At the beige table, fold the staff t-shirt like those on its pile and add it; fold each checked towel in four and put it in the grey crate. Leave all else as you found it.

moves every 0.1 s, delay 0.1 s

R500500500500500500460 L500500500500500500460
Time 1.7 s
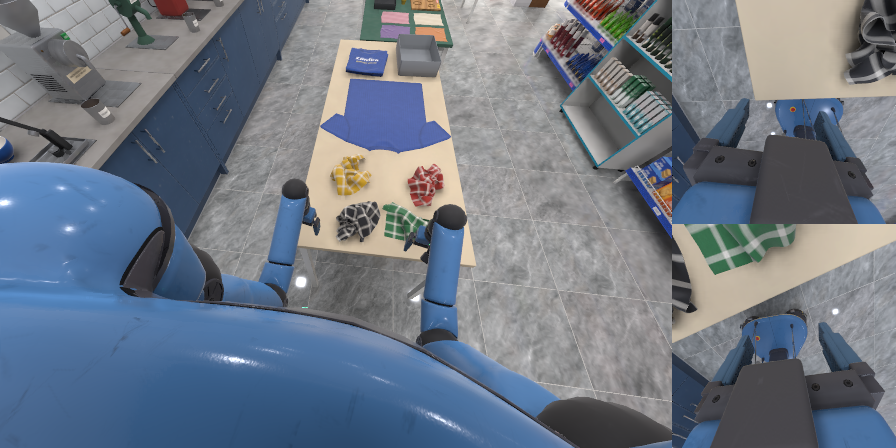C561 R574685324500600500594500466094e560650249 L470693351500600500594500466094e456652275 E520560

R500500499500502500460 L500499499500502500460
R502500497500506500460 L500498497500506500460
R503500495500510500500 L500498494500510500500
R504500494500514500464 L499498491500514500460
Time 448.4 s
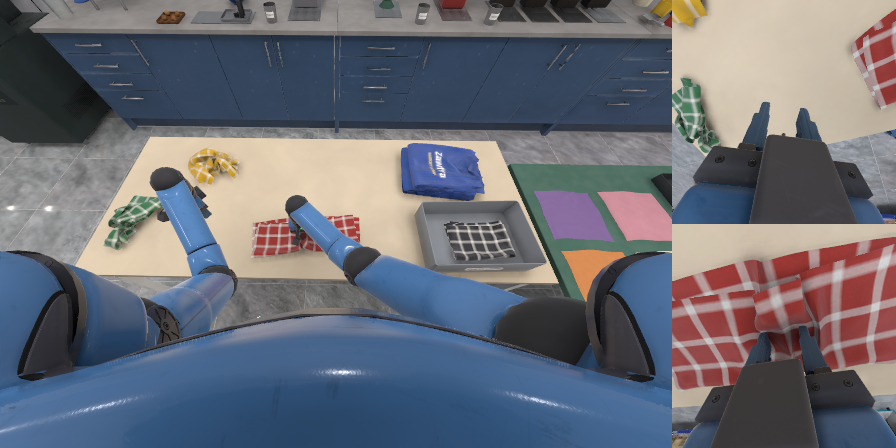C562 R468715348500600502600500508042e517632288 L377680356486597518574522437040e425643279 E500562

hold
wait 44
R500499500
R500498500
R500497500
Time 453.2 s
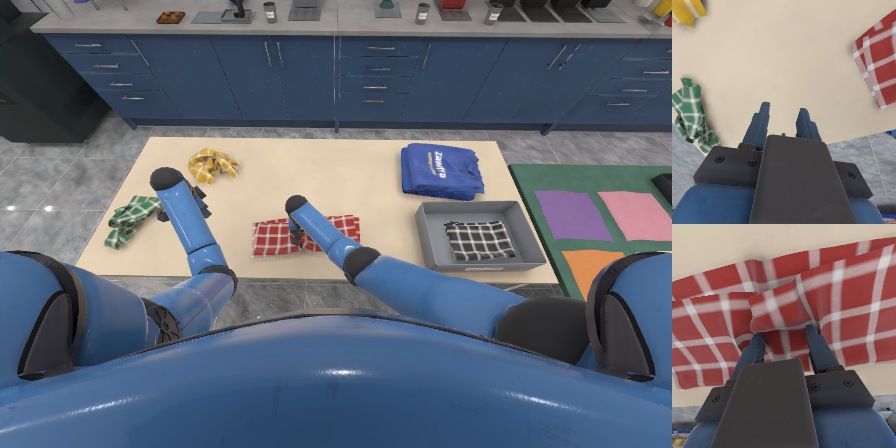C562 R468715348500600502600500508061e517632288 L377680356486597518574522437040e425643279 E500562

hold
R500499499
hold
R500499500
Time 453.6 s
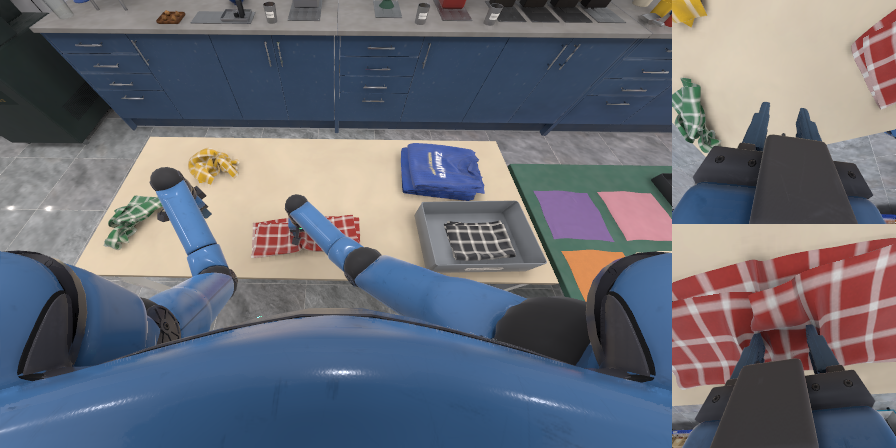C562 R468714348500600502600500508061e517633288 L377680356486597518574522437040e425643279 E500562

hold
hold
R501487500
R502474501
R502471500
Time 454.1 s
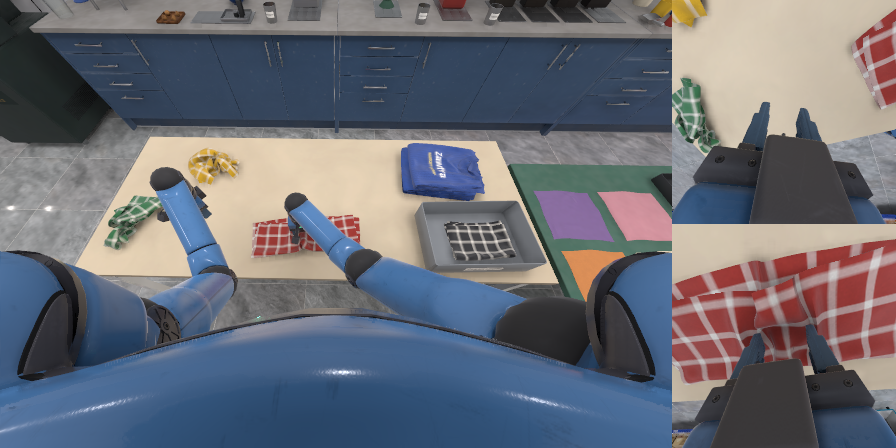C562 R468710348500600502600500508061e518633287 L377680356486597518574522437040e425643279 E500562

R502474500
R502484500
R501495500
hold
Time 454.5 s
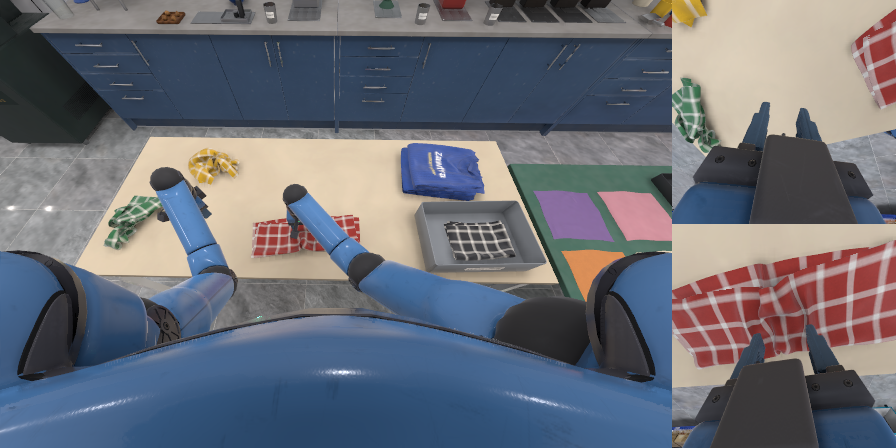C562 R469701348500600502600500508061e520635286 L377680356486597518574522437040e425643280 E500562

hold
R503499500500503500515 L505502499499503499535
R506498500500507500500 L512504497498506499500
R509498501500511500500 L518507495498508499500
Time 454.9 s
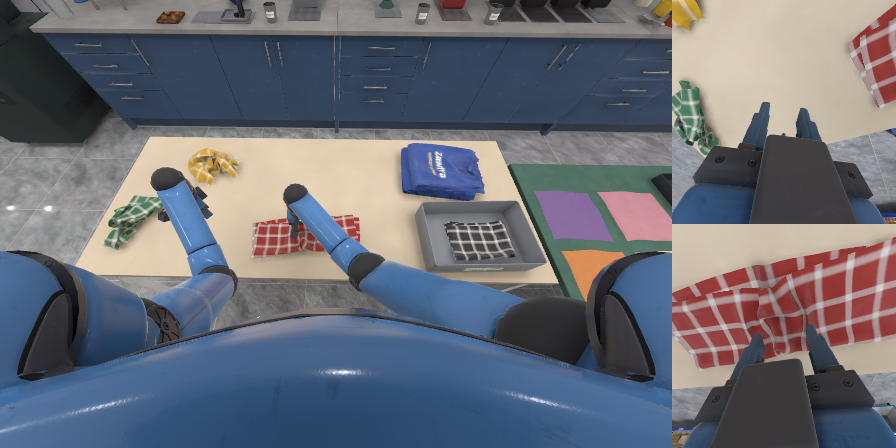C562 R470701348500600502600500504061e520635286 L379681356488598517572521434040e426643279 E500562

R512498501500514500500 L523509495497510499500
R513498501500516500500 L525511494497512499500
R513498502500516501500 L525510494497512499500
R513497502500515501500 L524510494496511499500
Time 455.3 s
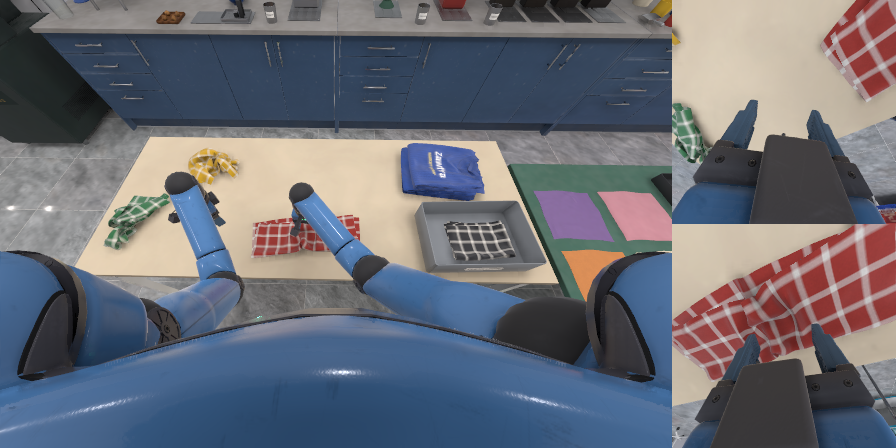C562 R475700349500600502598500482076e523637285 L389685353491599515561517422075e429645276 E500562

R512497501500515500500 L524510495497512499500
R512498501500516500500 L524511494497512499500
R513498501500515500500 L524511494497511499500
R513497501500515500500 L525510494497511498500
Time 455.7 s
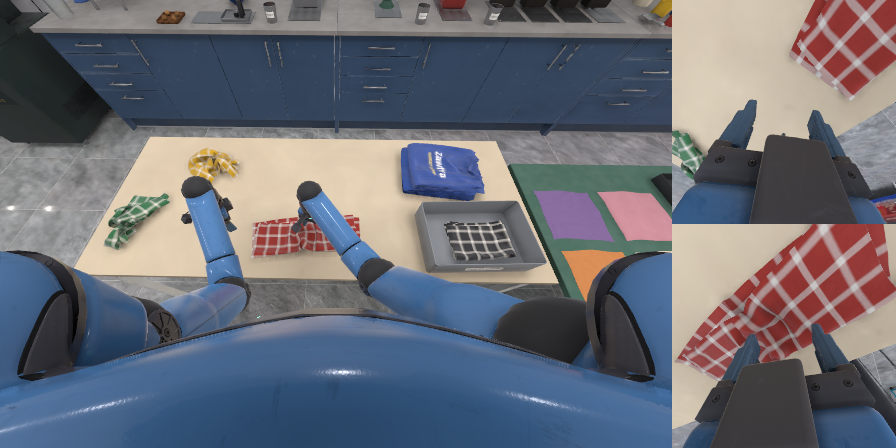C562 R481699350500600502591501459076e526639283 L399690351495599511546512412075e434647273 E500562

R513497502500515500500 L525510494497512498500
R513498502500515500500 L524510495497512499500
R512498501500516500500 L524510494496511499500
R512499501500516500500 L523510494497511499500
